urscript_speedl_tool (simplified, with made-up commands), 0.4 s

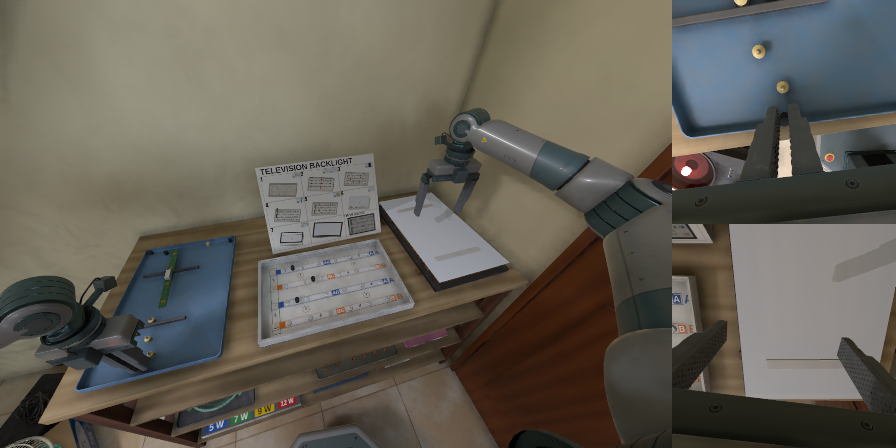R 328 438 572, 0 100 0, 99 0 14, 128. L -447 573 173, 0 100 0, 97 0 25, 11. Base. Camera 611, 0 66 75, 100 0 0

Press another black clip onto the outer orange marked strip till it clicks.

right: speedl(in_tool([0.000, 0.000, 0.000, 0.00, 0.00, 0.00]), a=5)
right: rq_move(0)
left: speedl(in_tool([0.074, 0.151, -0.065, -0.01, 0.00, 0.54]), a=5)
left: rq_move(255)
set_base([0.000, 0.000, 0.000])
